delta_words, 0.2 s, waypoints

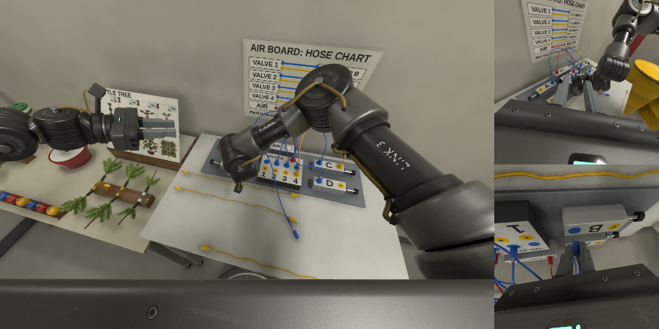R -12 558 445, 0 71 71, -100 0 -1, 13. L -203 307 355, 90 28 32, 34 -1 -94, 28. Base. Head 0 53. Camera 649, 0 80 61, 100 0 0

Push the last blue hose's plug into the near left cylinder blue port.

R left 1 down 2 near 1 tipaway 0 close 13 L right 0 B500500500
